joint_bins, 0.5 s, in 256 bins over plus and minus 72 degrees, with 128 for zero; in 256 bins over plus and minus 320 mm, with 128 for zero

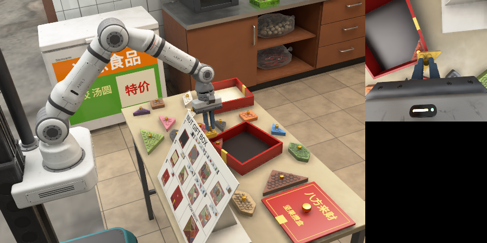R joints 0 39 92 -15 50 97, 646 -44 123, 0 -20 -98, -100 -4 1, 12. Torso joints 494. Base. Camera 270 -1252 983, 18 82 -55, 96 -27 -9

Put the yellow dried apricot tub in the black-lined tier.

129 136 113 135 119 45 1 128 128 128 128
